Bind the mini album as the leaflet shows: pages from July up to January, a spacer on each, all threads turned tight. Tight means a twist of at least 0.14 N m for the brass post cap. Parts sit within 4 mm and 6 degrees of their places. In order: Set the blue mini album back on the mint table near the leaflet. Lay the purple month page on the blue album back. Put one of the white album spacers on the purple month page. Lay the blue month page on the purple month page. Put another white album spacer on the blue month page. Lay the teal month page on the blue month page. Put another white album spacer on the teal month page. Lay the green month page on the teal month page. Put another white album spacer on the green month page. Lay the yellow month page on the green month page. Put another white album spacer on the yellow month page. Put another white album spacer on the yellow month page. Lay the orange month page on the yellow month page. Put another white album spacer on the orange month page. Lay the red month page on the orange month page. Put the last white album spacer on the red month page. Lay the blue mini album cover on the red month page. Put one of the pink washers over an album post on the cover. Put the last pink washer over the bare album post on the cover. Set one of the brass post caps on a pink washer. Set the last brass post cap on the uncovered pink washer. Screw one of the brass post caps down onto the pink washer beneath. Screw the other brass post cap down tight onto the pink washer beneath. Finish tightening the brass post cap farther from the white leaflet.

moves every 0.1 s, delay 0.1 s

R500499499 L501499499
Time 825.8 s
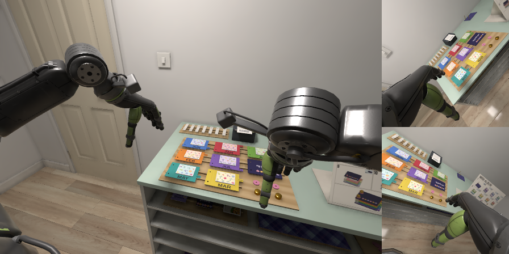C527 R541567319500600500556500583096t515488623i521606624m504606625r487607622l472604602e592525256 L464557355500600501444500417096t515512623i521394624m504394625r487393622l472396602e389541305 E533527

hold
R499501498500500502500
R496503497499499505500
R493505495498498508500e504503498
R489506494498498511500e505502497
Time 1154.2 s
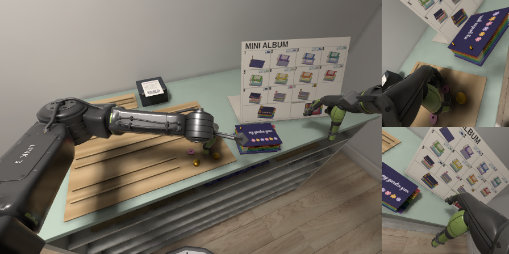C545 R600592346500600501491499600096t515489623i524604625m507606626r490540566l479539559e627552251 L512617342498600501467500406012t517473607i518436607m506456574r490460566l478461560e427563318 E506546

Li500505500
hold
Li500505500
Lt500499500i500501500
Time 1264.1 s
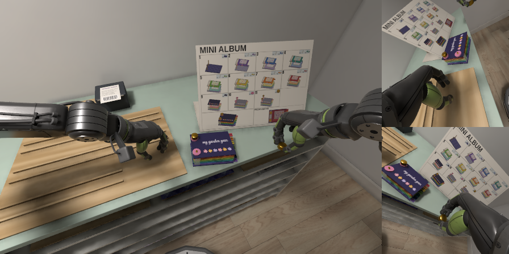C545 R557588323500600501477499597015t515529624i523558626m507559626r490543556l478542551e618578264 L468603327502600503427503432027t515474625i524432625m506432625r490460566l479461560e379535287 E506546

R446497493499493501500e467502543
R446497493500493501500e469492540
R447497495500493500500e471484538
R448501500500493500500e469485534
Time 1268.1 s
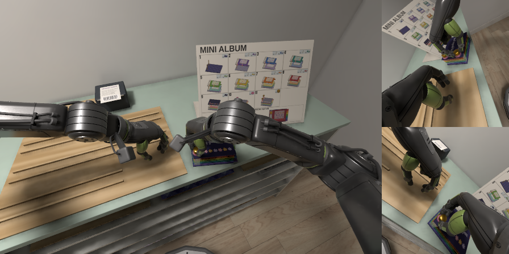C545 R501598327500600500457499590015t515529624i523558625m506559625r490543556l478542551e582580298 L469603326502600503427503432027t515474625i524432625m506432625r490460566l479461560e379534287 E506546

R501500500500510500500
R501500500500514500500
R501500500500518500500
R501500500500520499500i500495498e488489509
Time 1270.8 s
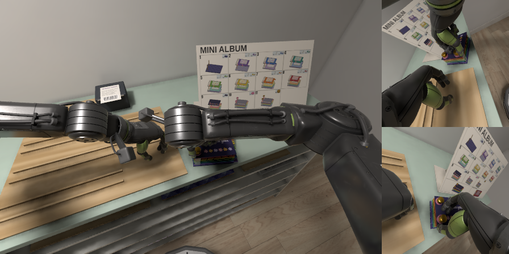C545 R502599328500600500544500590034t515521624i524570626m506570625r490541561l478540555e566558308 L469603326502600503427503432027t515474625i524432625m506432625r490460566l479461560e380534287 E506546

Rt500501500r500500502l500500502
Rr500500502l500500502
Rl501499502
Rr500499501
Rr500499501
R501498499t500495500i500505500m500506500r500499501 Lt500503500i500497500m500496500
R501491499t500483500i500517500m500517500e501485501
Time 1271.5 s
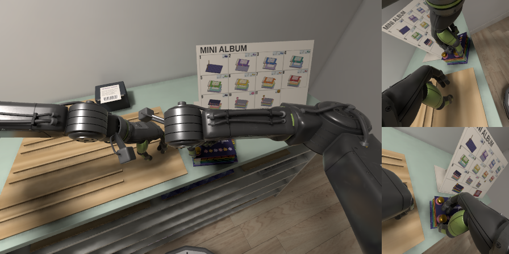C545 R502599328500600500544500590033t515523624i524571626m506571625r490540565l479539559e566558308 L469603326502600503427503432027t515474625i524432625m506432625r490460566l479461560e380534287 E506546

R502484499500499500500e502475501 Lm500497500
R504485499501495500500e509476499
R507489499501490500500e516483496 L501499499
R511494500501486501500e523493494
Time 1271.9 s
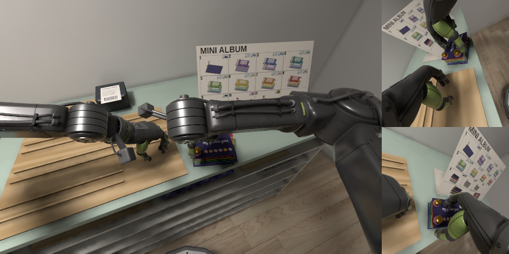C545 R503594328500600501539499592066t515507625i524587626m506587625r490540566l479539559e568550308 L469603326502600503427503432033t515477624i524429625m506429625r490460566l479461560e380535287 E506546

R513498500502483501500e529499491
R513498502503482501500e532499490 L503495500500497500500
R514501500502482501500e531504488 L503496499500494500500
R513497501502482502500e534499485 L505491500501491500500
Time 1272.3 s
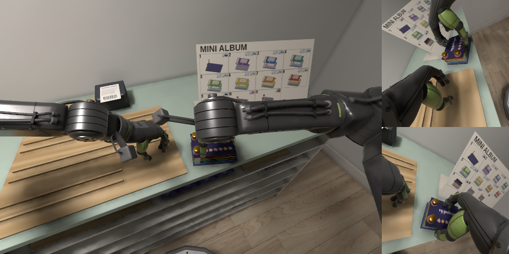C545 R508593329498600504515496599067t515506624i524587626m506587625r490540566l479539559e579548305 L469602326502600503429503429033t515477624i524429625m506429625r490460566l479461560e380535287 E506546

R514501500502482501500e532504484 L506492498500488500500
R514498500502482501500e532505482 L508488498500485500500
R513498502503482502500e531502480 L509486499500483501500
R514502501502482501500e530506479 L510489498499482501500
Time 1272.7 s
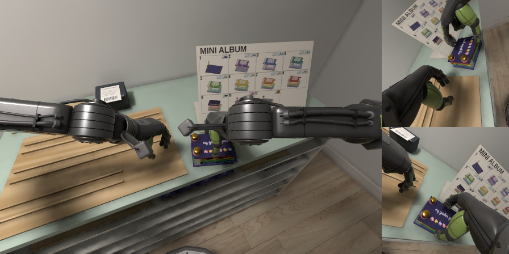C545 R513593330495600506487493599067t515506624i524587626m506587625r490540566l479539559e594549298 L472598326502600503445504417033t515477624i524429625m506429625r490460566l479461560e383531291 E506546

R514498501502481501500e530505477 L511486499500482500500
R514499501502481501500e527505477 L512488499501481500500
R513499501502482502500e524503477 L513490499501481501500
R513499501502482502500 L515493499500481501500
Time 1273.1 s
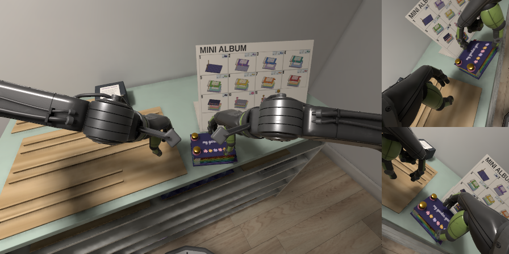C545 R519593330492599508460490591067t515506624i524587626m506587625r490540566l479539559e606551288 L476593326500600504470504405033t515477624i524429625m506429625r490460566l479461560e392525298 E506546

R513500501503482501500 L516495499500482500500
R513500501503482501500 L515497499500482500500
R513499501502481501500 L515498499500481500500
R513499501502481501500 L516499499500481500500
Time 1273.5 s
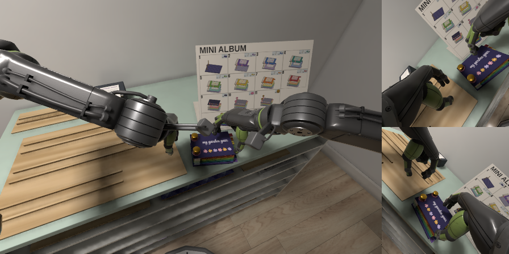C545 R524593331488599509437485576067t515506624i524587626m506587625r490540566l479539559e614552279 L483592326499600504498504400033t515477624i524429625m506429625r490460566l479461560e408520306 E506546

R513499502502482501500 L516500499500481500500
R513500502503482501500 L515500500500482501500
R512501501503481501500 L515499500500482501500
R509505500502481501500 L515499499500482500500e534497505
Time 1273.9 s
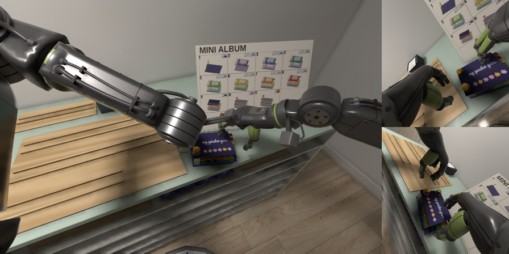C545 R530593332484598508419482555067t515506624i524587626m506587625r490540566l479539559e618553273 L490592326497600504526505404033t515477624i524429625m506429625r490460566l479461560e424519312 E506546

R507508500502482501500 L514499499500483500500
R503508500502484501500 L512499499500485500500
R500508500502487500500 L510499499500487500500
R499511499502492500500 L507499499500490500500
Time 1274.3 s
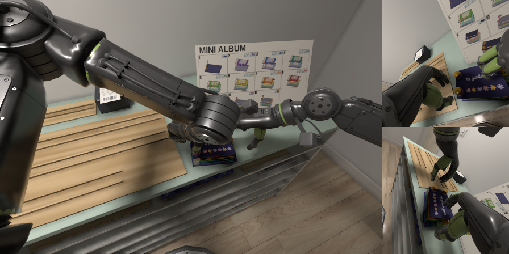C545 R532597333480598506408479533067t515506624i524587626m506587625r490540566l479539559e618557272 L496592326496600503549505413033t515477624i524429625m506429625r490460566l479461560e438518314 E506546

R499514499 L504499499500494500500
R499512499 L501499499500497500500
R499509499
R499507499
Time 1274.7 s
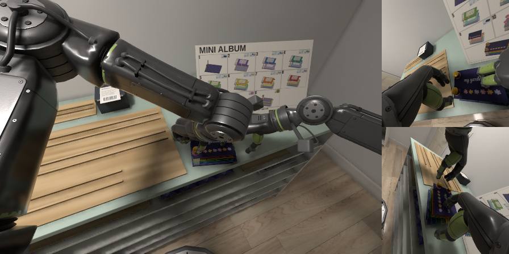C545 R532602333479598507407478528067t515506624i524587626m506587625r490540566l479539559e617560272 L498591326496600503557505418033t515477624i524429625m506429625r490460566l479461560e443519314 E506546

R499508499
R500507499499500499500
R500507499m500501501
L499500500
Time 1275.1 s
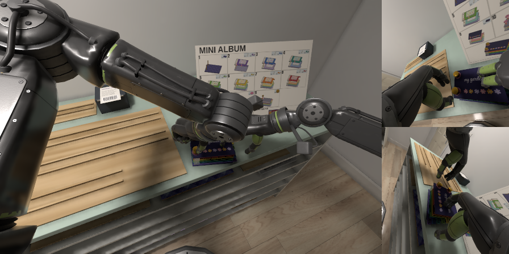C545 R532603333478597508407477528067t515506624i524588626m506588624r490540566l479539559e618561272 L498591327496600503556505417033t515477624i524429625m506429625r490460566l479461560e443519315 E506546

Rm500500502
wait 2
Ri499499499 L498499501
Rm499500502
hold
Ri500501500
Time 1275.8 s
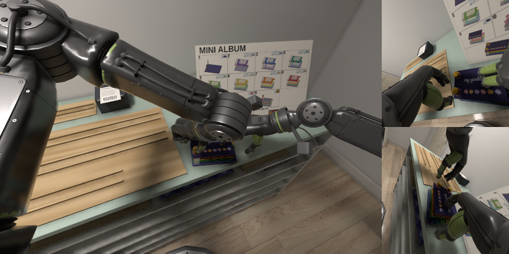C545 R532603333478597508407476528067t515506624i523587625m506587625r490540566l479539559e618561272 L497592327496600503556505417033t515477624i524429625m506429625r490460566l479461560e442519315 E506546

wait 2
R499510499m499501503
R498514499
R499515499
R499515499
R499515499
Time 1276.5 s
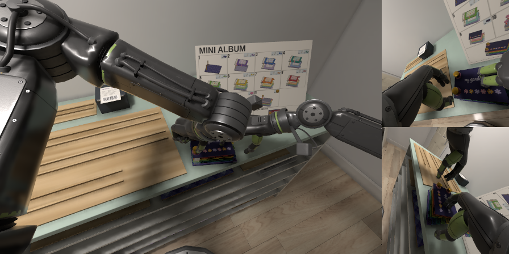C545 R532603334477597509407475528067t515506624i523588625m506587625r490540566l479539559e618562272 L497591327496600503556505417033t515477624i524429625m506429625r490460566l479461560e442519315 E506546

hold
Rm500502503
R499516499 L500502502500499500500
Rm500503504 L503505503500497500500
R499516499m499503504 L505509504500495500500
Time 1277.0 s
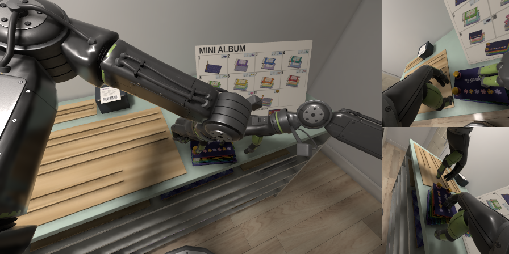C545 R532603334476597510408474528067t515506624i523588625m506587624r490540566l479539559e618562272 L498592327496600503557505418033t515477624i524429625m506429625r490460566l479461560e443520315 E506546

L504512503500494500500
L502513502500495500500
Rm499504504 L500513502
L499510502
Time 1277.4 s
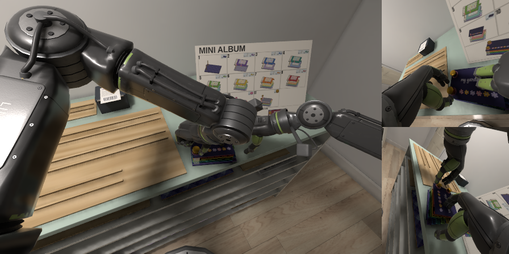C545 R532603334476597510408474528067t515506624i523588625m507587624r490540566l479539559e618562272 L499596328496600503563505422033t515477624i524429625m506429625r490460566l479461560e447523316 E506546

hold
hold
L499500501
Rm499505504
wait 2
L499501503
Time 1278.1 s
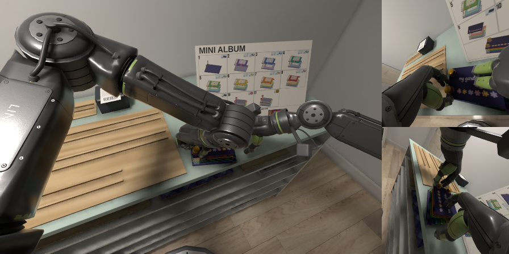C545 R532603334476597510408474528067t515506624i523588625m507587625r490540566l479539559e618562272 L499599328496600504563506423033t515477624i524429625m506429625r490460566l479461560e447524317 E506546

Rm499506504
hold
hold
Rm498506504 Lt500494500i500511500m500511500
L499500502500502500500
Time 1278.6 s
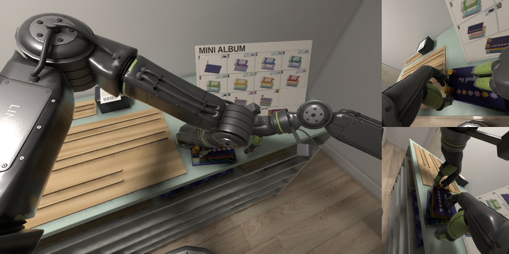C545 R532603334476596510408474528067t515506624i523588625m507587625r490540566l479539559e618562272 L499599329496600504563506423033t515477624i524429625m506429625r490460566l479461560e447525317 E506546

L499500502500507500500i500506500m500505500
L498500502500514499500t500495500i499503500m500504500
L498500502500529499500t499498500e478492497
Rm499506504 L498500502500543499500t500489497i499507498m500507498r500500499l500500499
